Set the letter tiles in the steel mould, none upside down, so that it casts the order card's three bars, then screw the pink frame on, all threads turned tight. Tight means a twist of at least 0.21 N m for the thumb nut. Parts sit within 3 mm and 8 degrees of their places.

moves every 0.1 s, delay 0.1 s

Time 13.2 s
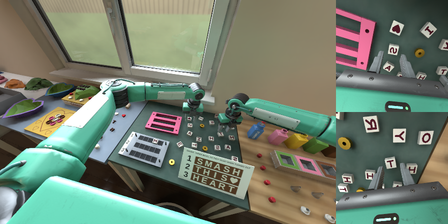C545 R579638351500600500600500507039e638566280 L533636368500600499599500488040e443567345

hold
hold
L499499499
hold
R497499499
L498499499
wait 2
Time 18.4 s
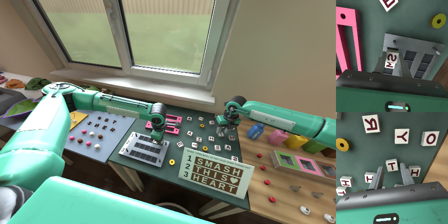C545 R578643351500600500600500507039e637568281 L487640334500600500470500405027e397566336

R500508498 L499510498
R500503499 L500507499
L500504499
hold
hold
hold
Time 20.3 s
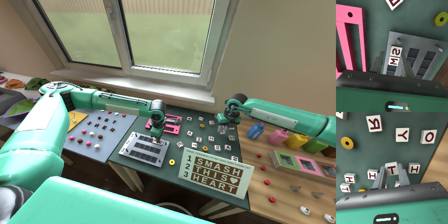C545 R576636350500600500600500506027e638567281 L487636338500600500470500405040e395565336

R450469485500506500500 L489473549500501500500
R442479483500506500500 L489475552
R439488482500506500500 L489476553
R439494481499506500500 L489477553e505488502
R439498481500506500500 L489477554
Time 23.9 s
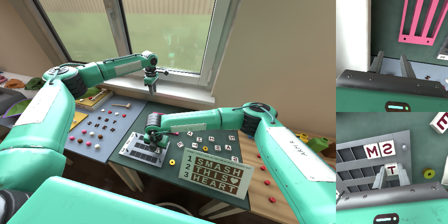C545 R484644322500600501596500471027e576574315 L474609404500600500468500405040e406552339

R501500499500500500500
R501500499500500500510
hold
hold
L502498498
R500499499
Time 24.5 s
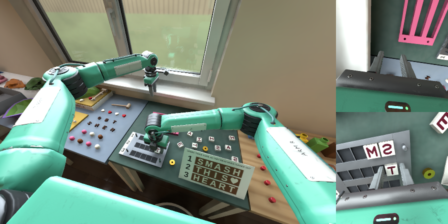C545 R484644322500600500596500471037e576574315 L474609404500600500468500405040e406552339

R500492499 L500498496500493500500
R502483499500502500500 L499499493500485500500
R507475503500512500503 L496499487500475500500e494497498
R515473508500524500500 L495499482500468500500
R528478516500535500500 L493498478500463500500
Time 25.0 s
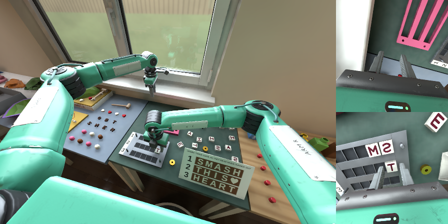C545 R485638322500600500594500465040e577571315 L474609402500600500488500401040e404551338

R540486522500542500500 L493498476500462500500
R547495527500545500500 L493499479500466500500e486498494
R548501528500545500500 L495500484500472500500e491497496
R548505528501544500500 L498500490499480499500
R548507528501544500500 L499500495499487499500
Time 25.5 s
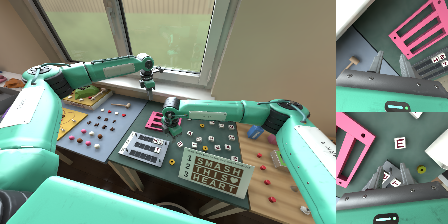C545 R504633334500600500547500412040e594569311 L470608392500600501547501412040e396550335

R548508528500544500500 L500499498500494500500
R546509526500544500500
R538508521500539499500
R528505516501532499500
R516503509501523500500
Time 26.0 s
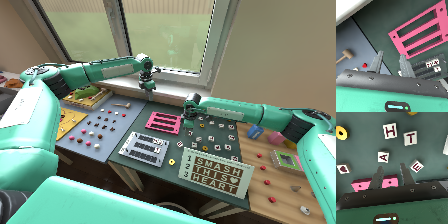C545 R526637348500600500472500404040e609572304 L469609391500600500557500418040e394550334

R508501503500515500500
R503500500500508500500
hold
hold
hold
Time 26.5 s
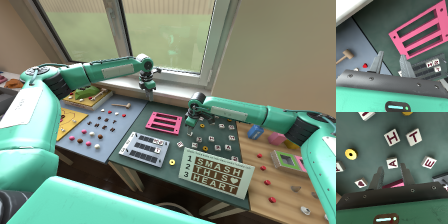C545 R531638351500600500449500414040e611573303 L469609391500600500557500418040e395550334

hold
hold
R499500499
hold
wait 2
R501508498500500500493
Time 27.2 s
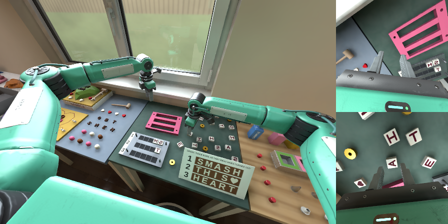C545 R531638351500600500449500414040e611573303 L469609391500600500557500418040e395550334

R501517497
R501519497
R501514499
R500508499
R500504499500500500484
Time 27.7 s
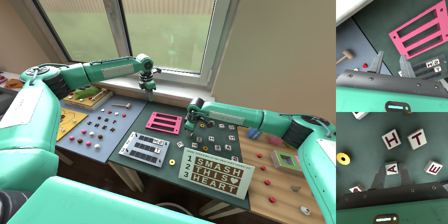C545 R531646351500600500449500414033e610576303 L469609391500600500557500418040e395550334

hold
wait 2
R501499499
R501492499
R498483499
R486477496500498500500
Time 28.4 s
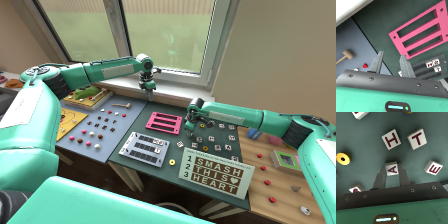C545 R531644351500600500449500414027e610576302 L469609391500600500557500418040e395550334

R470476492500495500500 L500498498
R452481489500493500500
R440486486500493500500e456494521
R434492485500493500500
R433494485501493500500
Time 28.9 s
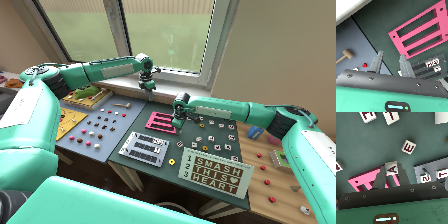C545 R510635346500600500457500410027e598572309 L469609391500600500557500418040e395550334

R433497484501493500500
R435499484500493500500
R445503486500494501500
R458506489500495501500
R475509493501497501500
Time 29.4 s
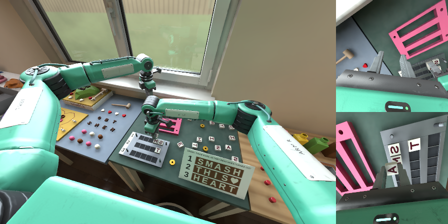C545 R478635339500600500468500405027e570572316 L469609391500600500557500418040e395550334

R488510496501498500500
R497506498
hold
R501499500500500501500
hold
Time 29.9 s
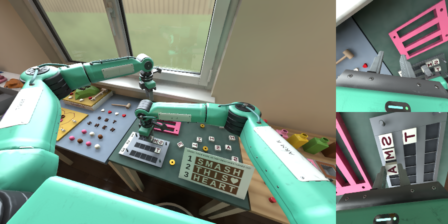C545 R473639338500600501471501404027e563574316 L469609391500600500557500418040e395550334

hold
R501501499
R501504499
R501507499
R501509499
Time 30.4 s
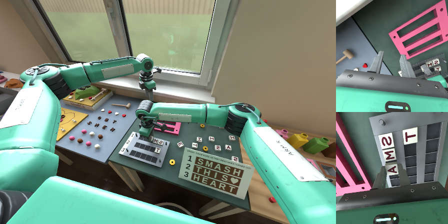C545 R473640338500600500471500404027e564575316 L469609391500600500557500418040e395550334

R501510499
R501508499
R501504499
R501501499
R501501499500500500500
hold
R501501499500500500510
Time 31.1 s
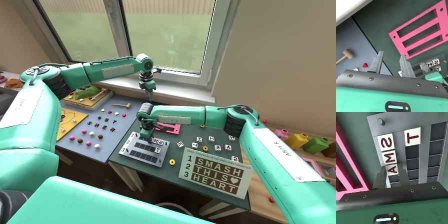C545 R473644338500600500471500404027e563577316 L469609391500600500557500418040e395550334

hold
hold
hold
R500498499
R500491499
R503484500500503500500
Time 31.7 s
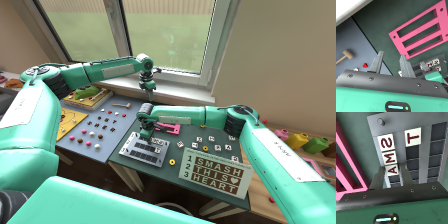C545 R473644338500600500471500404037e563577316 L469609391500600500557500418040e395550334

R515480505500513500503
R529482511500524500500
R546488515500532500500
R558493516500535500500
R565498513500536500500
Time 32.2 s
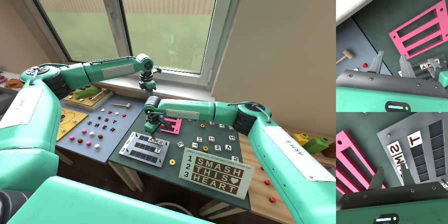C545 R483636342500600500444500417040e573574316 L470609391500600500557500418040e395550334

R567499508500535499500
R567501502500534499500
R567502498500535500500
R567503493500535500500
R564503489500535499500
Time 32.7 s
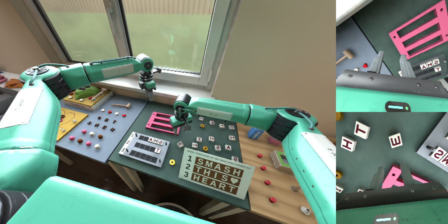C545 R517636346499600500406500467040e602574307 L469609391500600500557500418040e395550334

R554503487500531499500
R541503487500527500500
R525502490500520500500
R513500494500514499500
R505499497500507499500
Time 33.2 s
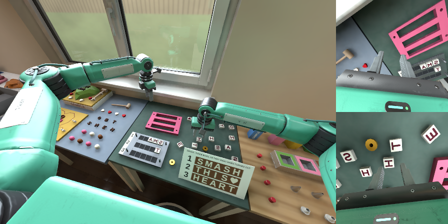C545 R542638341499600501402499518040e623575294 L469608391500600500557500418040e394550334

hold
hold
hold
R500508499
R499517498
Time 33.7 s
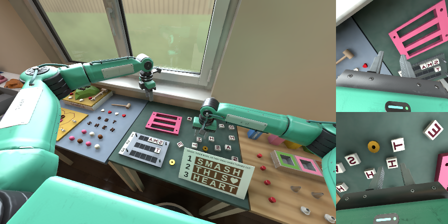C545 R543638341500600501403500524040e624576293 L469609391500600500557500418040e394550334

R499520498
R500515499
R500509499
R500504499500500500477
hold
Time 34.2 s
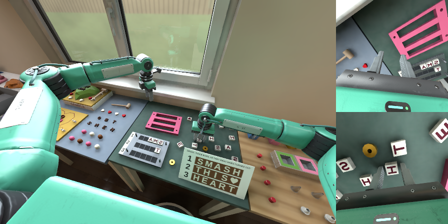C545 R543646341500600500403500524040e623580293 L469609391500600500557500418040e394550334

hold
hold
R500498499
R500492499
R499484498500499500500
R491477497500491500500
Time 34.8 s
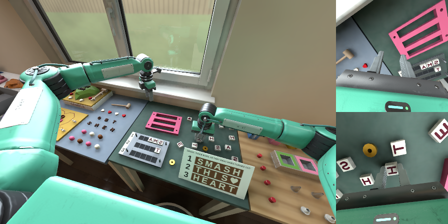C545 R543644341500600500403500524027e623579293 L469609391500600500557500418040e394550334

R481474495500481500500
R465475491500472500500
R453478488500468500500
R445482486499468501500e462491526
R444485485499469501500e459492525
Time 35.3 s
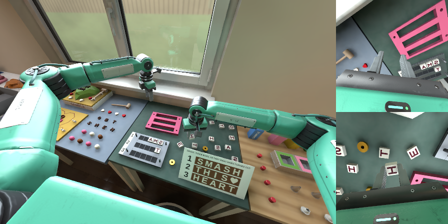C545 R527633337500600500402500483027e615574300 L469609391500600500557500418040e394550334

R444488485500469501500e455492524
R444490485500469500500e452495522
R443492485500468500500
R443496485500468501500
R444503485500467501500
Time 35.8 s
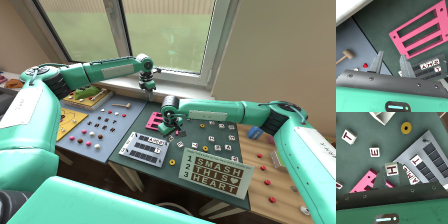C545 R497628329501600500427500432027e592570312 L469609391500600500557500418040e395550334

R448509486500467501500
R460517489500472501500
R474522492501478501500
R489520496501487501500
R497515498500493501500
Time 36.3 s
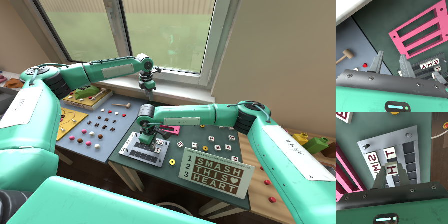C545 R477636324500600500468500405027e570573316 L469609391500600500557500418040e395550334

R500507499
hold
hold
R501499499
hold
hold
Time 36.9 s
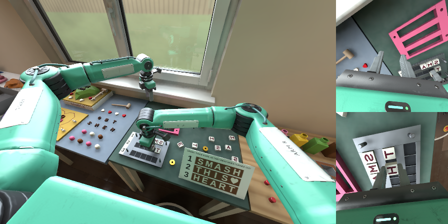C545 R476639324500600500471500404027e569575316 L469609391500600500557500418040e395550334

hold
R502499499
hold
R501499499
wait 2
R500501499
R500504499
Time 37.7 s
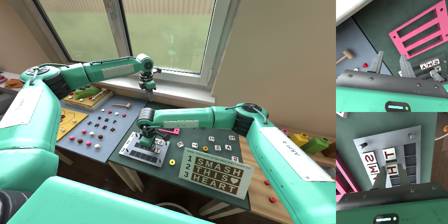C545 R476639324500600500471500404027e569575316 L469609391500600500557500418040e395550334

R500508499
R501510499
R501510499
R501508499
hold
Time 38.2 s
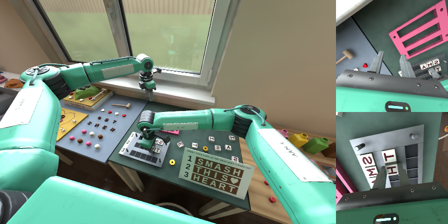C545 R476643324500600500471500404027e569577316 L469609391500600500557500418040e395550334

R500503499
hold
hold
R500500499500500500510 L506497498500490500500
L512495497500480500500
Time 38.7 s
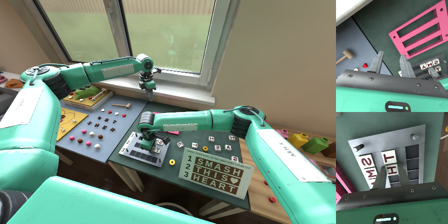C545 R476644324500600500471500404027e569578316 L469609391500600500558500418040e395550334

L525491495500470500500
R501499500 L536488494500463499500e526492510
R501493500 L546485493500458499500e535488512
R502484500500501500500 L551484492500456500500e540489512
R508474499500509500500 L554486491500455500500e545491512
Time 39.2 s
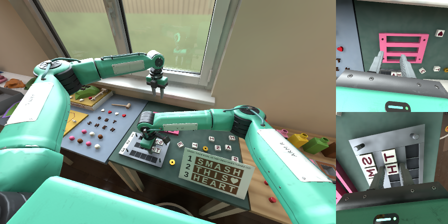C545 R476642324500600500471500404037e569577316 L486603389500600500594500467040e405547338

R518469500500518500503 L555489491500455499500e546492510
R534473502500528500500 L555494491500455499500e547494508
R548480505500534500500 L555500491500456499500e549498507
R556490505500537500500 L555509491500456500500e549503505
R558496505500536500500 L552519491500457500500e549510504
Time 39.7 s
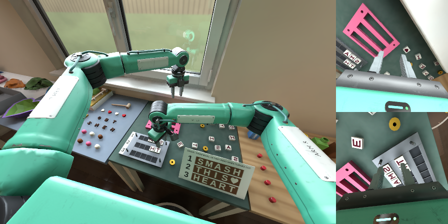C545 R492630326500600500433500426040e582572315 L514601385500600500590500545040e428542343

R559501505500536499500 L545531493500460499500e542515502
R559504506500536499500 L537542494500463499500
R557507506500536499500 L527552495500470499500
R555510505500535500500 L518557497501476500500
R546512504500532499500 L509551498501484500500e517528500
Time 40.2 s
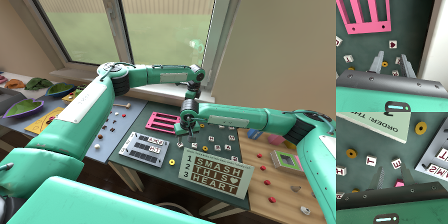C545 R521632329500600500402500482040e608573304 L533622382500600499545501589040e448551344

R534512503500527499500 L504540498501490499500e510522500
R519511501500519499500 L501527499500494499500e506516499
R509508500500512500500 L499517499500496499500
R503505500500506500500 L499508499
hold
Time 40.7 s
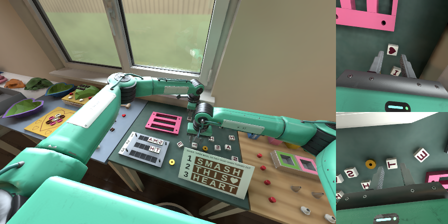C545 R534638331499600500402499519040e621576295 L535638382500600500530500595040e453560344

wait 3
R499499499
R497499499 L499499500
hold
hold
L499498499
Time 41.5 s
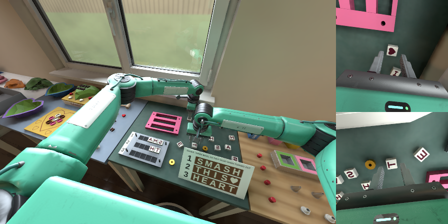C545 R534638331500600500402500520040e620577296 L535639382500600500531500595040e452561344

hold
R499500499 L499499499
R500508500
R500517500500501499500
R500519499
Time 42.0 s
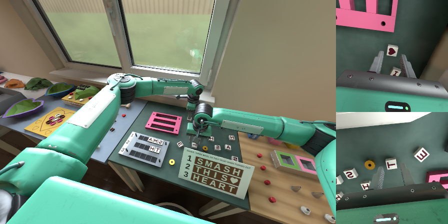C545 R534639331500600500402500520040e620577296 L535638382500600500531500595040e452561344

R500514499
R500508500
R500504500501500500477
R499501499
hold
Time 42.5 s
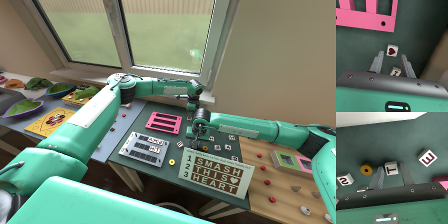C545 R534646331500600500402500520039e620581295 L535638382500600500531500595040e452561344

hold
hold
Le505496500
Re500500500 Le508489499
L500498499e510486499
R500494499 L499498498500507500500e507490499
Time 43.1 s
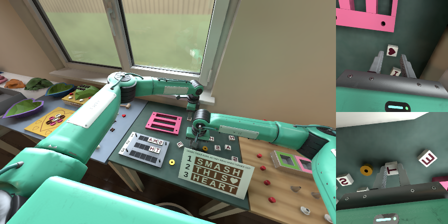C545 R534646331500600500402500520027e620581295 L535639382500600500531500595040e453559344

R499486499 L498497497500517500500
R496475498500496500500 L497496493500529500500
R490465495500490500500 L496494490500539500500
R476463488500483500500 L495492488501546501500e494498501
R460467481499476500500 L495491488501551501500e494498501
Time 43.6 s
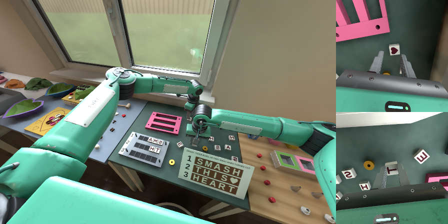C545 R533637330500600501401500514027e619576296 L534638380500600500564500577040e452556344

R448476478499473500500 L496490489500553500500e494499501
R442484479500472500500 L496491491500554500500e494501501
R439493481500473500500 L498491494500554500500e496500500
R438497485500473500500 L499491496500554501500e499501500
R438500488500474501500 L500491499500554501500e501502500
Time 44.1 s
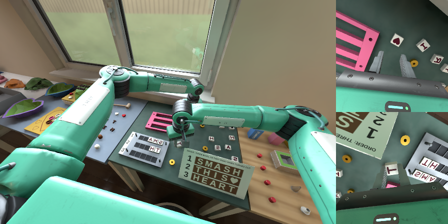C545 R507626320501600500405501468027e599571309 L533633375500600500600500494040e448553344

R438502490500474501500 L501493502500554501500e503505500
R438506493500474501500 L502496505500554500500e505506500
R437508496500473501500 L502498506500555500500
R438510499500473501500 L503502509501555500500
R439512502500472501500 L504506510501554501500e511504498
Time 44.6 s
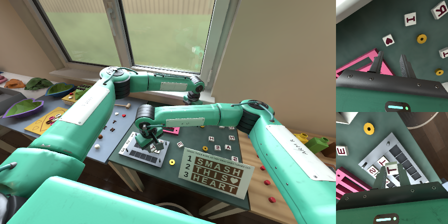C545 R475629316500600500431500428027e568572317 L534631377500600500551500414040e449555344

R448515505501474501500 L504511510501548501500e515500498
R460516506501478501500 L504513508501539500500e513499498
R476515505501484501500 L502514504500527500500e509506499
R489513502500489501500e492505498 L502512502500517500500e506512499
R498508501e497504499 L501507500500509500500e502513500
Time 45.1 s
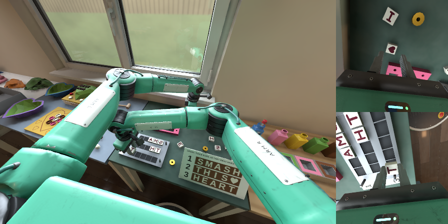C545 R451636318500600500466500406027e544575315 L535637382500600500477500403040e454556344

R501503500500498500500
hold
hold
hold
L501499499
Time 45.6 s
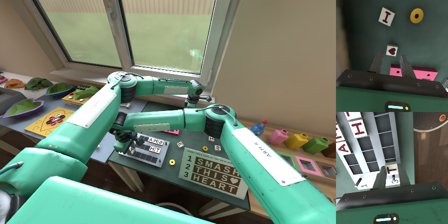C545 R450639318500600500471500404027e543576315 L535639382500600500469500405040e454559344

hold
R502499499 L502499498
hold
hold
hold
R501501499 L500509499e506504500
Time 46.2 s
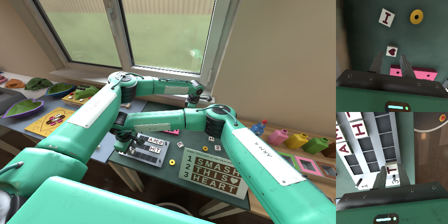C545 R450639318500600500471500404027e543576315 L536639382500600500469500405040e454559344

R501503499 L500518499e507507499
R501507499 L501519499
R500509499 L501514499
R500510499 L500509499
R500508499 L500504499
